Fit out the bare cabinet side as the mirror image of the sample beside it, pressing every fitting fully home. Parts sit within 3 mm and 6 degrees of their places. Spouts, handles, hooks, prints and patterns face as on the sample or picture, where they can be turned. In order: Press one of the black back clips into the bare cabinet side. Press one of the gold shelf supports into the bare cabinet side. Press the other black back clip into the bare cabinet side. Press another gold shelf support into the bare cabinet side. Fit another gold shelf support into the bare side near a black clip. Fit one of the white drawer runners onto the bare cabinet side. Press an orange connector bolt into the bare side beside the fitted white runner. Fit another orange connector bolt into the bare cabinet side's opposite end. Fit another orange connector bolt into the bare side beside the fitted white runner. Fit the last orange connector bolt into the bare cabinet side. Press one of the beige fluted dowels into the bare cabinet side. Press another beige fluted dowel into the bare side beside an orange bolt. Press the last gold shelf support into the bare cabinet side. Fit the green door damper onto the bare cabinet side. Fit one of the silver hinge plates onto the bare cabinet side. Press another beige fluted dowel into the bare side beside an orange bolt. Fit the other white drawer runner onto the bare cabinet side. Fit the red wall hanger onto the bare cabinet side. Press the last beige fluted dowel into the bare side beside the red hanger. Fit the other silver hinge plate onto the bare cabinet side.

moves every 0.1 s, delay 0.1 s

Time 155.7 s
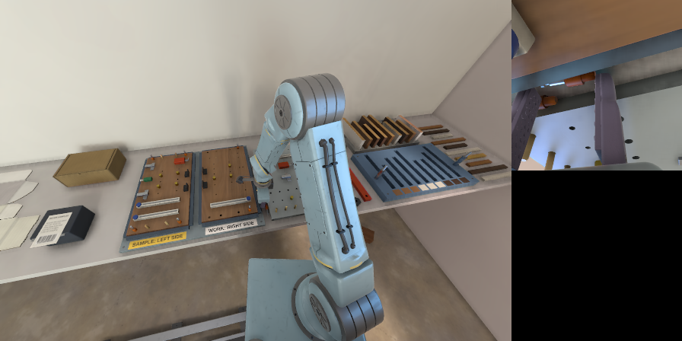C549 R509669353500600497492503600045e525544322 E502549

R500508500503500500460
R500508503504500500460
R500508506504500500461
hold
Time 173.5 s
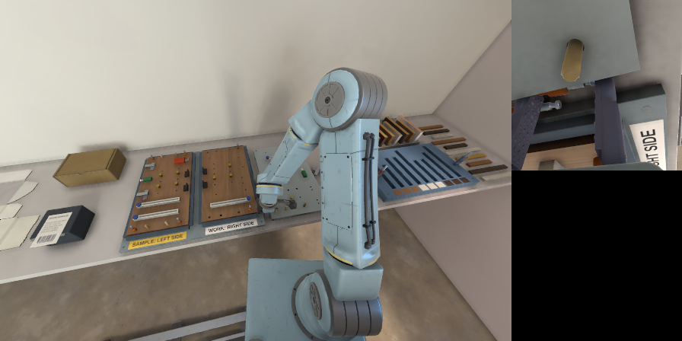C549 R514670333500600499512499401043e544543325 E502549

R500500500500500500490
R500500500500500500490
hold
hold
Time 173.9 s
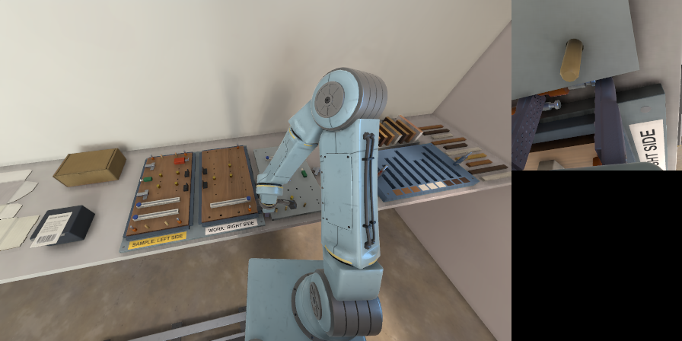C549 R514670333500600499512499401042e544543325 E502549

R500492500
R499483501500501500500
R494475506500504500500
R485472512500509500500
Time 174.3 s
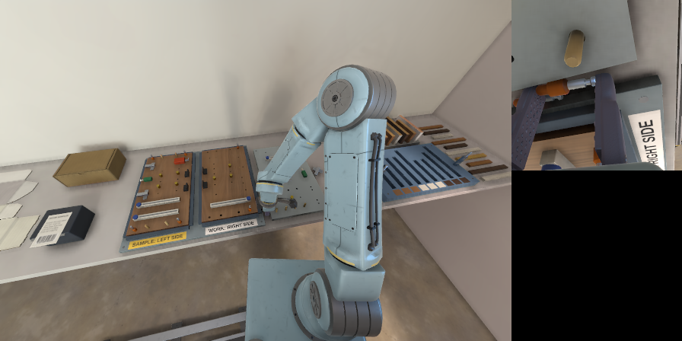C549 R514665334500600499510499401042e548540321 E502549

R471476522500513500500
R459483533500516500500
R452492539500517500500
R452500538500517500500
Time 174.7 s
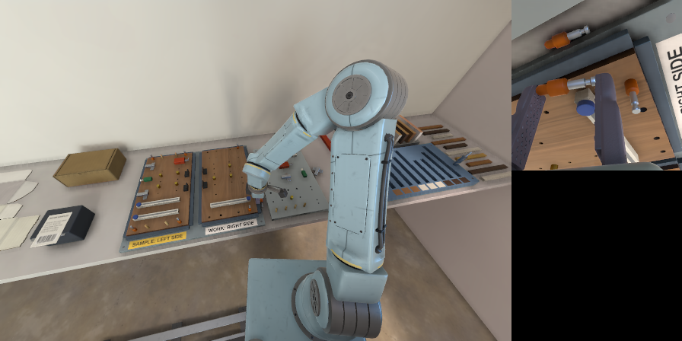C549 R497656347500600499486499401042e545542324 E502549

R457506534500516500500
R466510528500513500500
R480510516501508500500
R492507506
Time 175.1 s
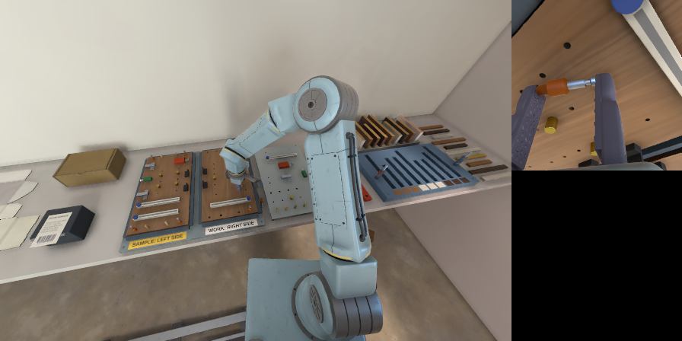C549 R483659358501600499468499405042e534551331 E502549

R499503501
R501501501500500501500
hold
hold
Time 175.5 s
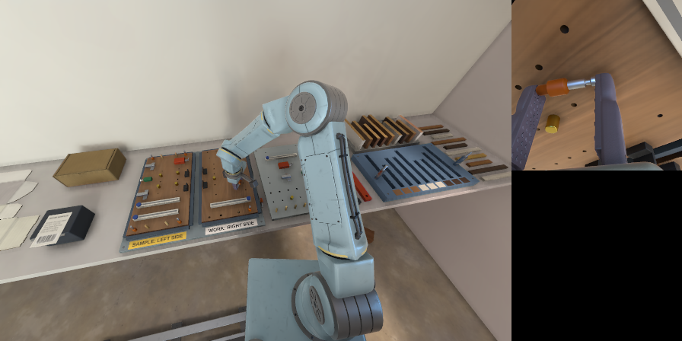C549 R482660359500600499467499406042e534551332 E502549

R500503499
R500506498
R500507499
R500505500
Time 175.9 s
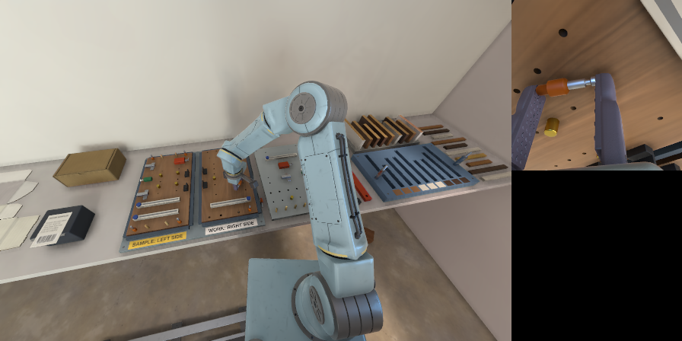C549 R482662359500600499467499405042e533552333 E502549

R500504500
R500503500500500500510
R500502500500500500507
hold
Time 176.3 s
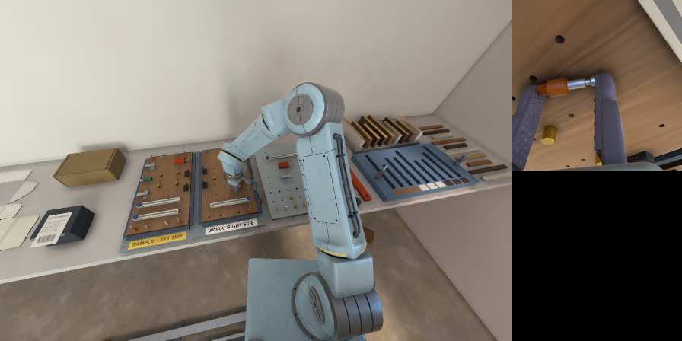C549 R482664359500600499467499405047e533553333 E502549

hold
hold
hold
R500495499500501499500
R499490499501505499500
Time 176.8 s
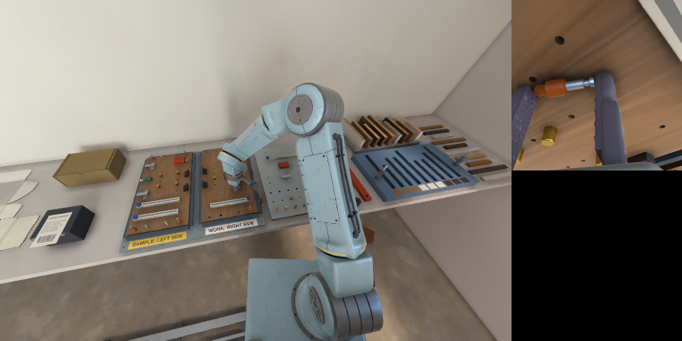C549 R482662358501600499466500406049e533552333 E502549

R499487500505514499500e496488488
R500488501508523499471
R500489501510530499500
R500489501511533500500
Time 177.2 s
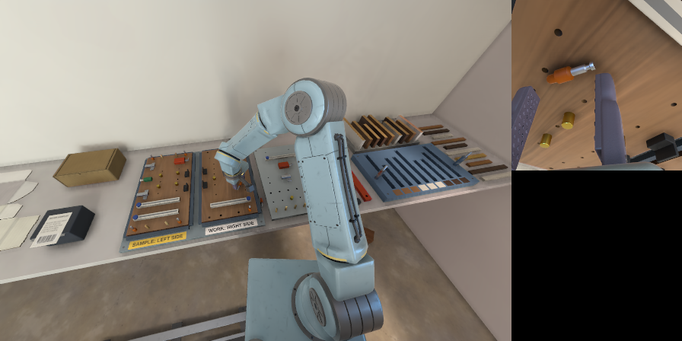C549 R482657359504599511434511426031e528546325 E502549

R500489501512535502500
R500490501513535503500
R498491500514535504500
R497492500514535506500
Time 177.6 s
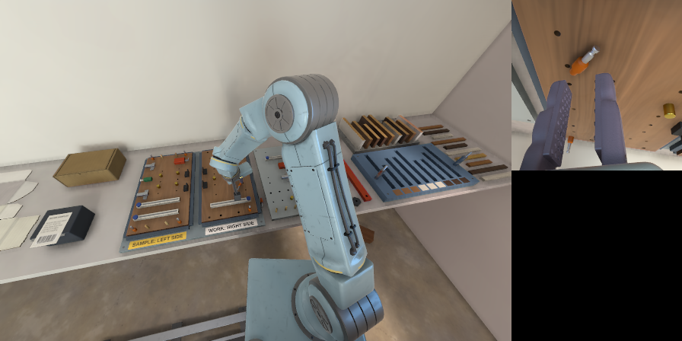C549 R482654359509596526408518465020e518541313 E502549

R498495499514533507500
R498498499513531508500
R497501498513528508500
R498504499512525508500
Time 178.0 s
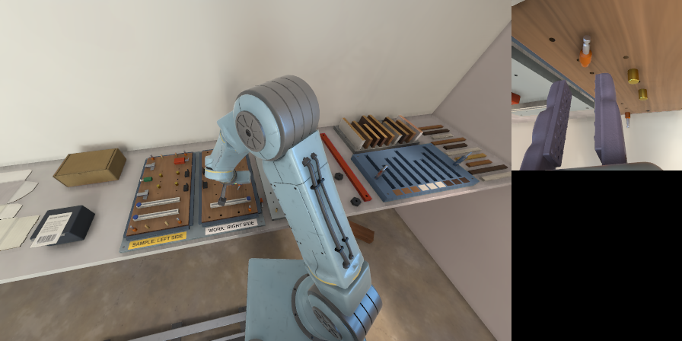C549 R481652359514591540401509513020e507539303 E502549

R499504499509518506500e484504490
R500503500505511504500e491503496
R500502500503506502500
hold
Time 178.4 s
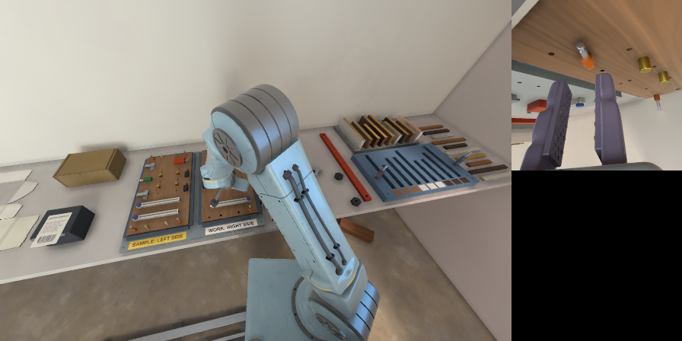C549 R481654359516587546405500533020e502541300 E502549

R500501500
hold
hold
hold
R504506504500501500492
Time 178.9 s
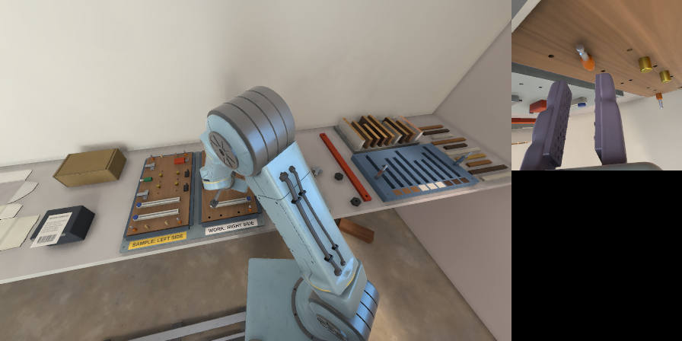C549 R481654359516587546406500533020e501541300 E502549

R507513507501502499500
R506517507
R503516505
R503513503
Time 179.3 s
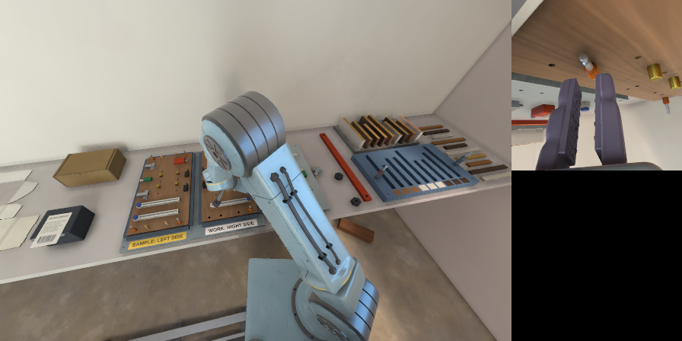C549 R483660361518587546406501535012e497545302 E502549

R503510501
R502504500
hold
R500500500
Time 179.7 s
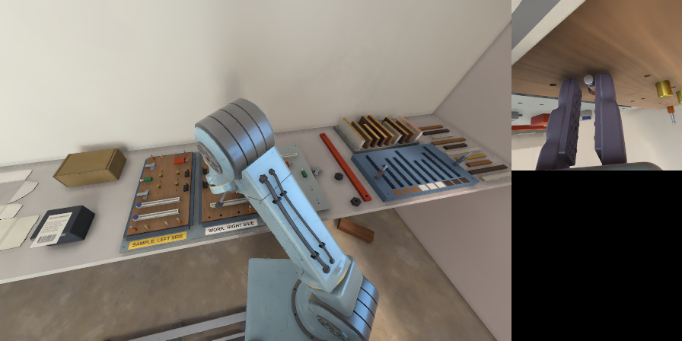C549 R484663362518587546406501534012e495547303 E502549

R500500500500501500487
hold
hold
hold
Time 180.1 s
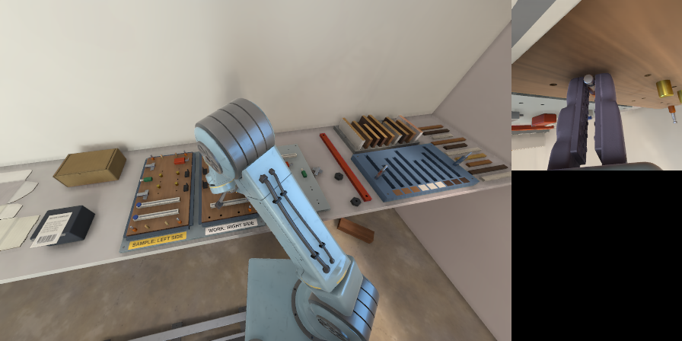C549 R484663362518587546406501535006e495547303 E502549

hold
hold
hold
hold
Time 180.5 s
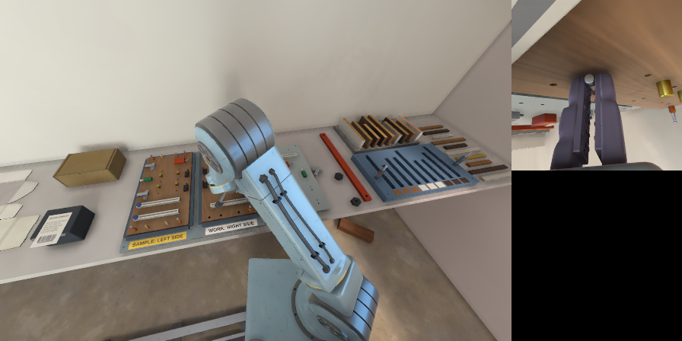C549 R484663362518587546406501535005e495547303 E502549

R500493499498499500500
R499486498495499499500
R498483497491498498500
R496486494486497497500
